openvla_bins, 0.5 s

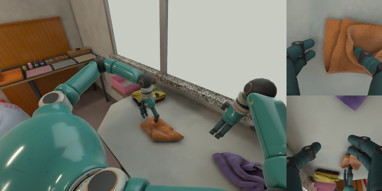R 310 133 590, -9 62 78, -69 53 -50, 49, tips 0 -33 145, 12 32 146, -12 33 146. L 39 129 817, 12 85 51, 63 33 -70, 72, tips 0 45 146, 12 -44 147, -12 -44 147. Base. Camera 598, -8 -83 -56

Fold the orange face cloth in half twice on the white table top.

128 128 128 128 128 128 100 128 128 128 128 128 128 128 128 128 116 119 139 128 128 128 149 128 128 128 128 128 128 128 128 128 128 128 128
